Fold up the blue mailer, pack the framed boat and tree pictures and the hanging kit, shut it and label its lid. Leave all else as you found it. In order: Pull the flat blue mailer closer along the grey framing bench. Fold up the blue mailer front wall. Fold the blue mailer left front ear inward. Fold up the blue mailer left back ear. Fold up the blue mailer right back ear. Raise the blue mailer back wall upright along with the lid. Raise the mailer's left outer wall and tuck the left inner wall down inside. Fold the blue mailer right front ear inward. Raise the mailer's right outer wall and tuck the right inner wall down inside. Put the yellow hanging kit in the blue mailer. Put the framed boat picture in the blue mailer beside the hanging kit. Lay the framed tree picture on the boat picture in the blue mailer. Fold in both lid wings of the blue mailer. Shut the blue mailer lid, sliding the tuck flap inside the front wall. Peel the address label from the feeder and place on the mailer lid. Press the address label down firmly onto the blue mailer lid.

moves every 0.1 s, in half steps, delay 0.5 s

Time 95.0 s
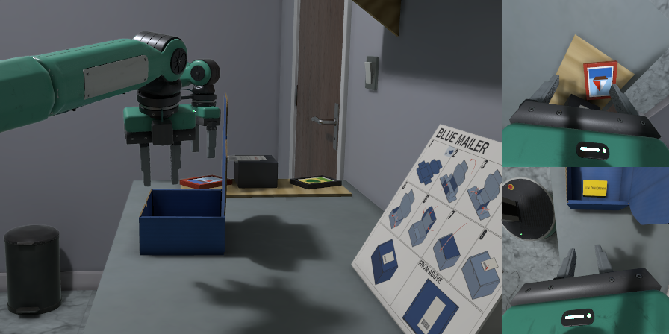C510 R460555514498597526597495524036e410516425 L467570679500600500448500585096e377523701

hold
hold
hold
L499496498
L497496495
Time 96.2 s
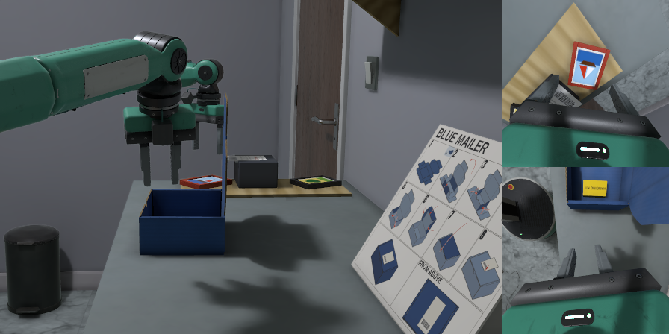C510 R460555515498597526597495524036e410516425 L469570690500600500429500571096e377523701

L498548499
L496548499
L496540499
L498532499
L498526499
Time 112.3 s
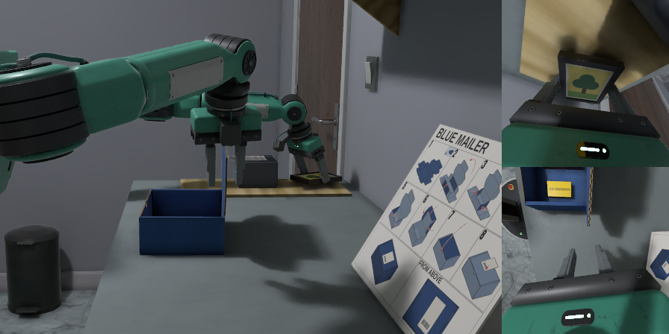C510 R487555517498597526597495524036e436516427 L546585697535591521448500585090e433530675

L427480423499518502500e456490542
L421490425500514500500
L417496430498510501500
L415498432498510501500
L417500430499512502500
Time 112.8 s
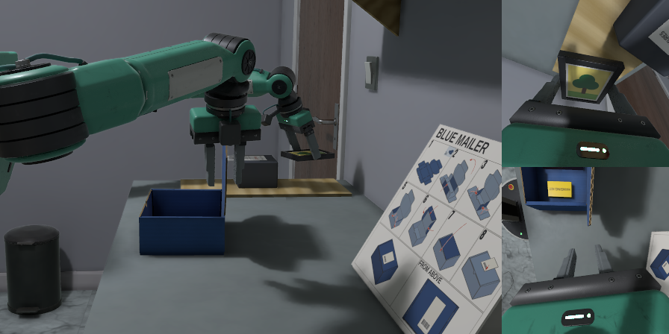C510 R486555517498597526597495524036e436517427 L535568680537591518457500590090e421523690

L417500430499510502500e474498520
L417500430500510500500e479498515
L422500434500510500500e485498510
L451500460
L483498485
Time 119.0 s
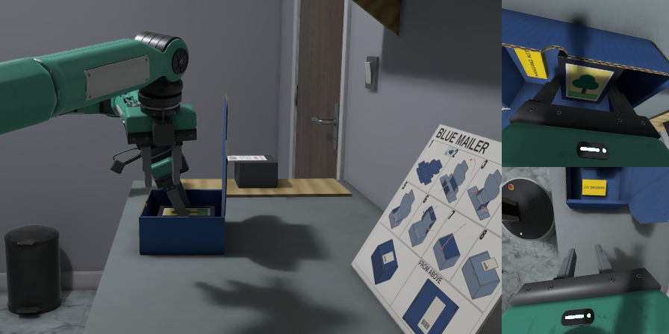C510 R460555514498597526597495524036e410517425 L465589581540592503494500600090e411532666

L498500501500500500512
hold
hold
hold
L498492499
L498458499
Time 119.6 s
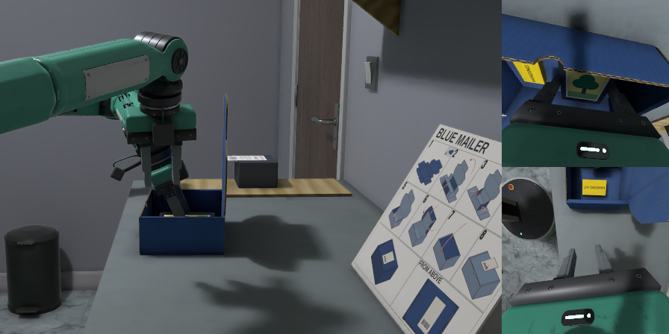C510 R460555514498597526597495524036e410517425 L465590581540592503494500600092e411532666

L499422502
L497406510e497454505
L497414520500502500500e490452514
L495440534499516498500
L491468547499530498500
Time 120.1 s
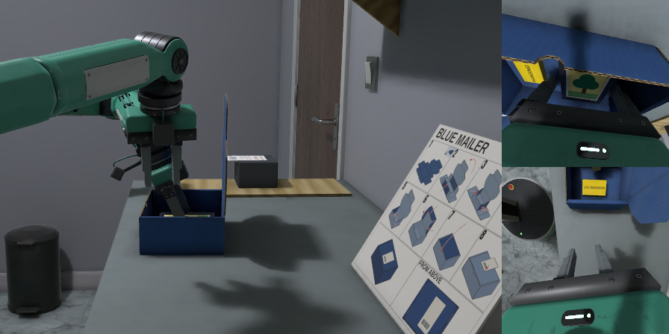C510 R460555514498597526597495524036e410517425 L465587581540592503494500600102e411530666

L491478558498536499500
R499496504 L491480556498538499500
R509494505502502501500 L492482554498538499500
R519492507506504502500 L490482553498536499500
R523490508506506502500 L490482553498536499500
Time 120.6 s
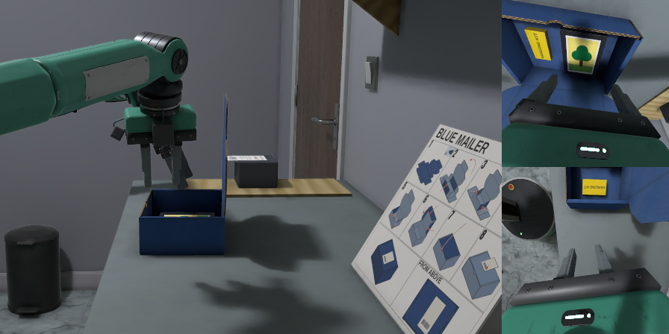C510 R460555514498597526597495524036e410517425 L464568588541591497506500600102e405521675

R523488508506506502500 L489480555499536498500e451502545
R522488510506504502500 L491480556499536498500e452498541
R522490510505504503500 L489480555498538499500
R522490510507504504500 L489480555498538499500
R523488508508506502500 L492480552498536499500
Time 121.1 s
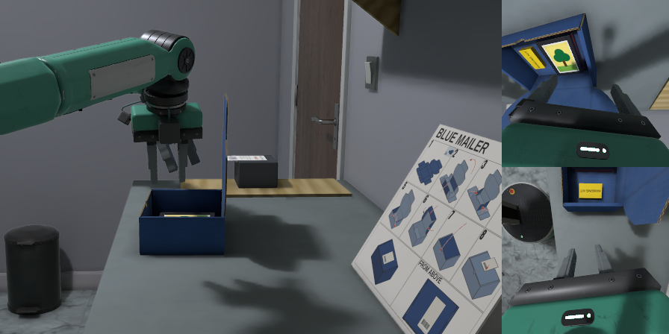C510 R464554515498596529598496521036e411517426 L462563603538591481541502591102e391523691

R523488508506506502500 L508476541498536499500
R522488510506504502500 L525470530499538498500
R523490508506504502500 L533470523501538498500
R523490508506506502500 L536470522501536498500
R523488508506506502500 L535468524499536498500
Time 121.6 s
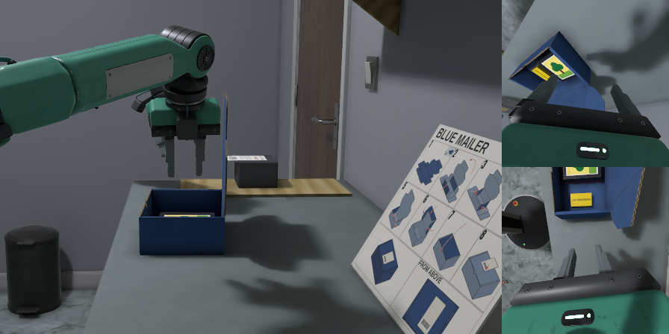C510 R471551518497594535599497516036e414517429 L460558618530590468570503571102e379524701

R523488508506504502500 L534468519498536499500
R522490510508504502500 L541466494498536499500
R522490510508506502500 L548464467499538498500e565480441
R523490506506506502500 L551464456501536498500
R521488506506504502500 L546464459501534498500
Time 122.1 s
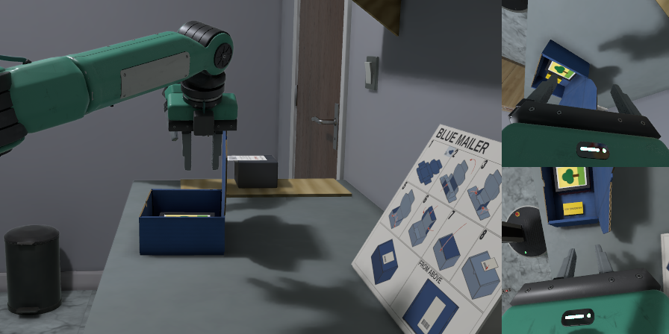C510 R479548521496591541599499511036e417517433 L470549627516589457592502539102e383524697

R521488508506504502500 L526478474499522498500
R520488510506504502500
hold
R501496504
R498498499500502500500
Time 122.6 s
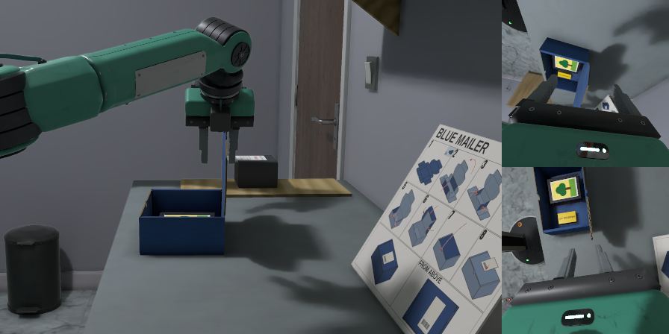C510 R485546523496589546600501507036e420517437 L482541619501588453600502508102e400519681

hold
R498498499500500500500
R497502503 L499502498
R496522515501498498500 L497524487501498498500
R496546530501496498500 L498546475
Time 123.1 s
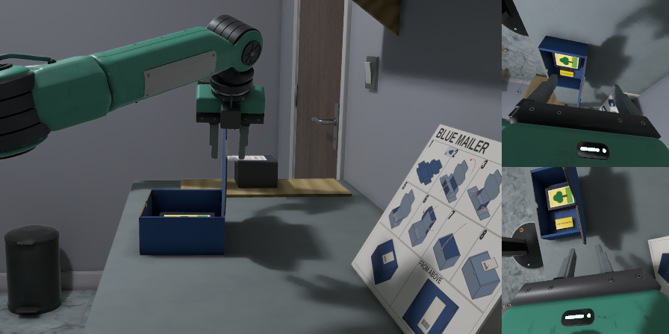C510 R488545524496588548600502505036e421517439 L483540618501588453600502505102e401519680

R498552532 L499552473501500498500
R497546526 L500546475
R496526515501500498500 L496528484
hold
hold
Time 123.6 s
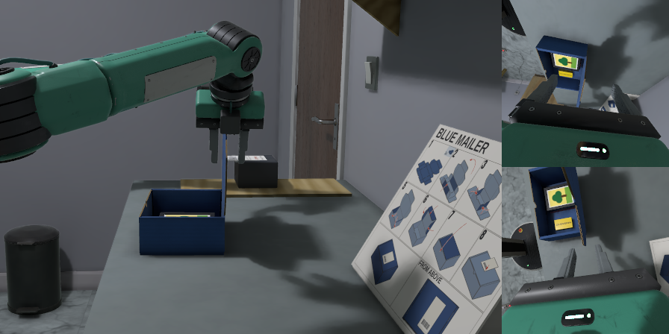C510 R488550528496587548600501506036e422520440 L483545615502588453600501506102e401522680

hold
hold
hold
R498498499500500500464 L498498499500500500460
L498498499500500500460
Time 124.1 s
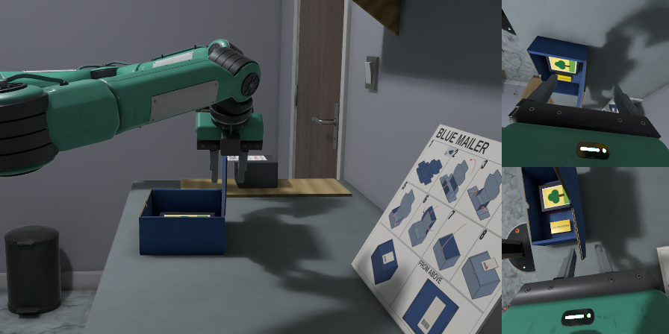C510 R488556531497587549600500507036e423523441 L483552612502588453600500505102e402525680

L498498499500500500460
L498498501500500500460
L498498501500500500460
L498498499500500500461
hold
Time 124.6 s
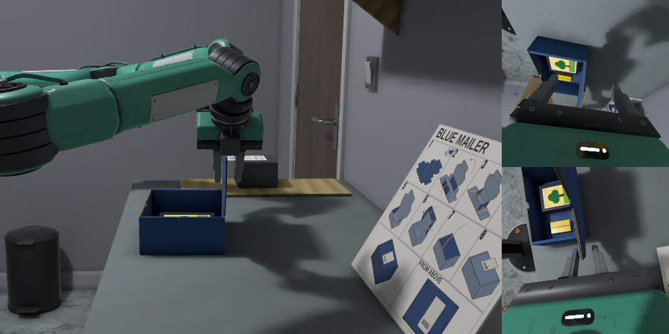C510 R488557531496587549600500507003e423523442 L483552612502588453600500505078e402525680

hold
hold
hold
hold
hold
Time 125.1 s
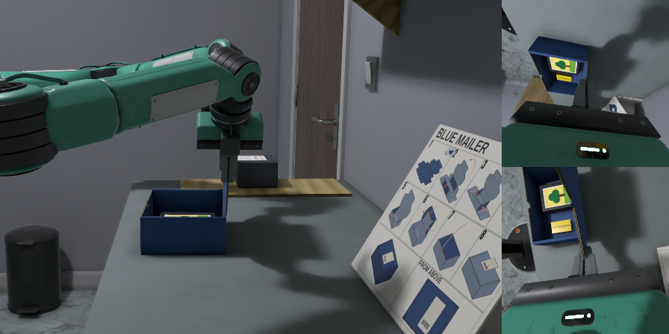C510 R488557531496587548600501507002e423523442 L484552612502588453600500505002e402525680

R496498501
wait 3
R489498501499516498500e492490490 L490498499501484498500e491494512
R481498501499532496500 L482498497501468498500e476494527
R477498502500536494500 L476498496499462496500e476498529
R478498505501536496500 L479498494499464498500
R480498505501536496500 L481500495499466498500
R480500505501536496500 L481500493499464498500
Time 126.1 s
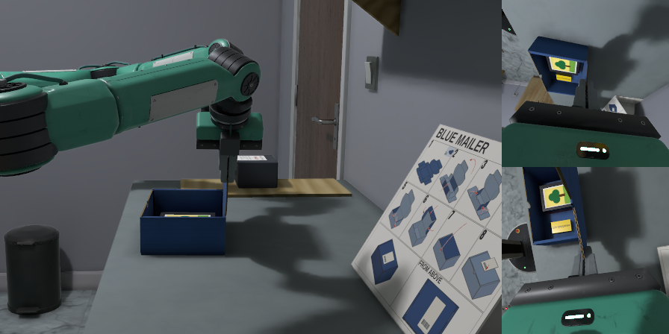C510 R487557531497587549600501505002e422522440 L483552612503588453600500507002e400524681

R480500507501536496500 L480500490499464498500
R480500507501538496500 L482500491499464498500
R481500509501538496500 L482500489499464498500
R483500510501536496500 L484500490499464498500
R483500510501536496500 L485500488499466498500e498486501
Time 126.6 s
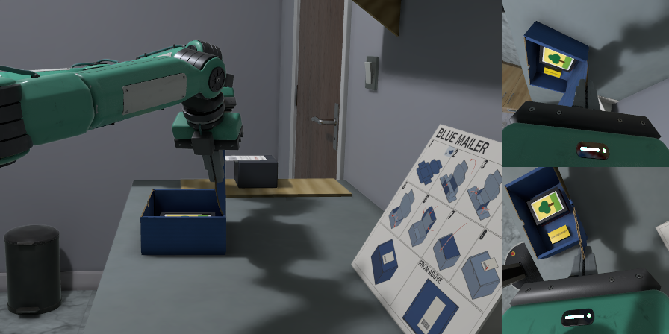C510 R482557532517587547596497471002e417519432 L478552611523588457591496540002e392524690

R483500510501534496500 L485500488499466498500
R484500512502536494500 L483500487499464498500
R486500513502536494500 L485502486497466497500
R488500513503536497500 L487502486497466497500
R488500515503536497500 L490502485496466499500
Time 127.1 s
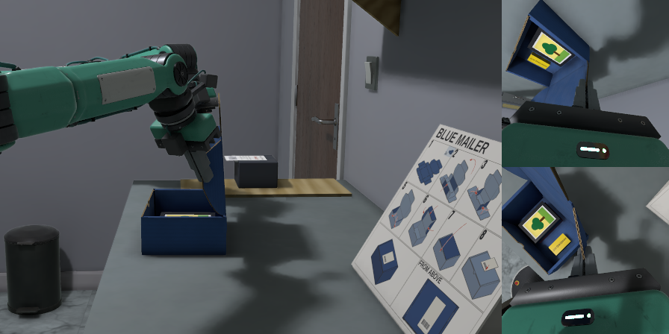C510 R477557534537585538577495436002e415516431 L474553608541585468569494572002e389522693

R488502515503536495500e520488532 L490502485496466499500
R490500516503534495500 L490502485497466497500
R490500516503534495500 L490502483497466497500e526490474
R491500516503536495500 L492502483496466499500
R493500517503536497500 L492502483496466499500
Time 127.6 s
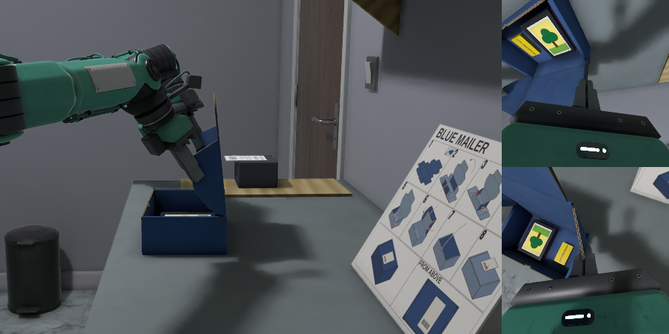C510 R473558537550582527553496415002e419514436 L471553605552583480543494590002e390520692

R493500517503534495500 L492502483495466497500
R490504514506526487500 L488506484497474489500
R485508510503518480500 L482512489498482483500
R481512507502514476500 L480514490498486477500
R482516506503510472500 L479518492500492475500
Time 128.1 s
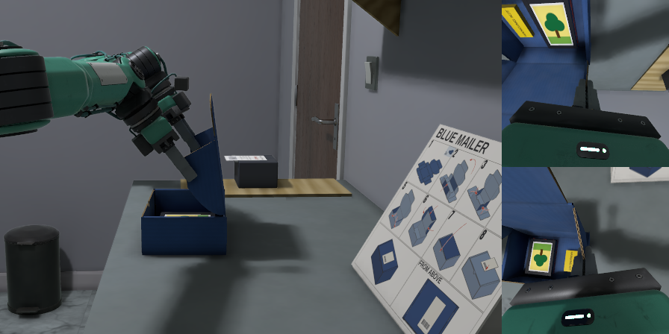C510 R471559542559580511521498402002e424512446 L469554601559580496510498599002e396518686

R485518502502502469500e507516512 L480522497501498471500e497522505
R486520498498496468500e505516505 L480524499503504472500
R484520498496494468500e506522508 L479524501506506470500
R486520498496492470500e505524503 L479524501507508473500
R490512499497494481500e503518503 L487516501506506485500
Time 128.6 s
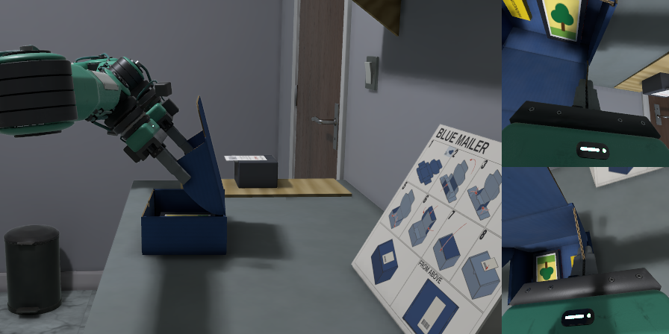C510 R467562544572569501499502400002e428515452 L465557598572570507488502599002e399521683

Re502508501 L494506498
hold
hold
L499500498502500501520
hold
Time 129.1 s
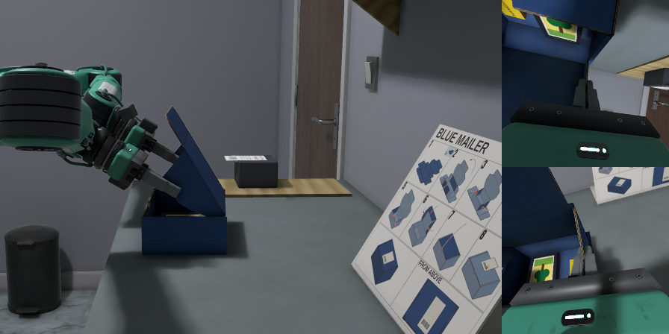C510 R464568544589546504504501400002e429520453 L460563599588546506493501600002e396528686

hold
hold
L479488501
L445470498
L441460503500500508500
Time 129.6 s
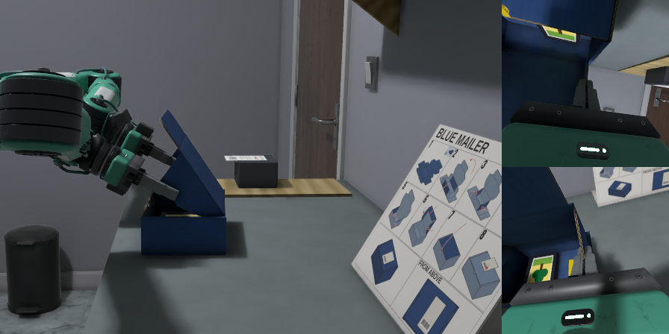C510 R463568544589546504504501400002e429520454 L460563598588546506492501600022e397528686

L467460514498500522500e480458520
L490464522498502531500
L496464524499502533500
L496464524499500533500
L494462523499500533500
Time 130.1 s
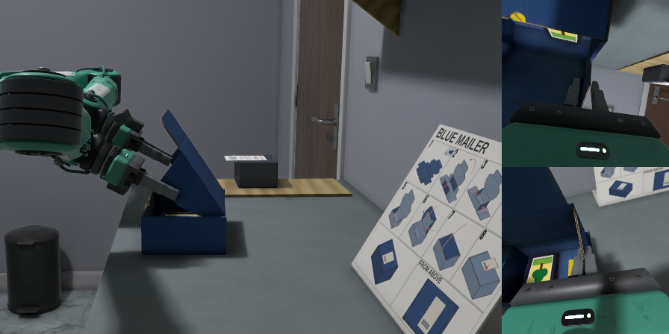C510 R464568544589546504504501400002e429520453 L452558598587549506493501600022e395525687

L503458519499502533500
L519448513498502532500
L535436507498500532500
L545430502498500531500e526458464
L544438476499500527500
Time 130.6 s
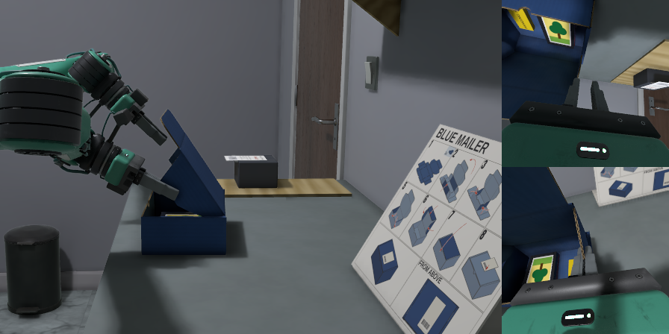C510 R464568544589546504504501400002e429520453 L450548605568573505494500600022e389515692

L536454435499500518500
L519478404499500512500
L500500392500500506500e556482415
L478520420
L462534463
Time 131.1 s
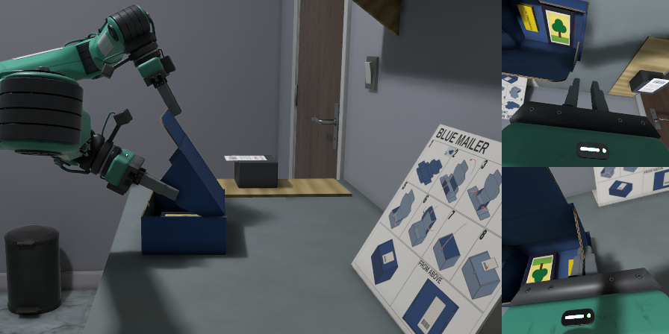C510 R464568544589546504504501400002e429520453 L460532605544590502495500600022e395504684

L458542493500500492500
L464546503499500479500
L475550502501500473500
L485552500501500471500
L500556500501500471500
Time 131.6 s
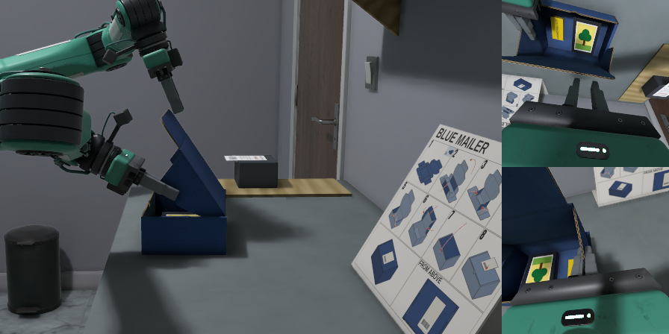C510 R464568544589546504504500400002e429520454 L459534584538592503494499600022e406501668

L512552501503500474500e502524507
L518542503502500476500
L518530503501500480500
L514522502502500484500
L510516503502500492500
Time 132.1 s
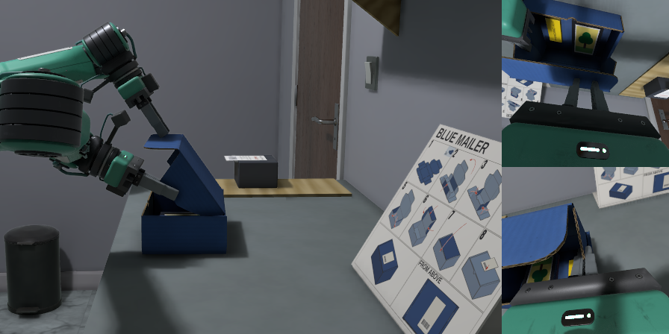C510 R463568544590544505505501400002e429520454 L454546584560580503494500600022e405508673

R500498500 L499510502501500504500
R502500501499500498500 L487500503500500516500
R500504500500500492500 L477492502499500520500
R496508499498500485500 L469492500499500520500
R494508498498498485500 L473494501500500516500
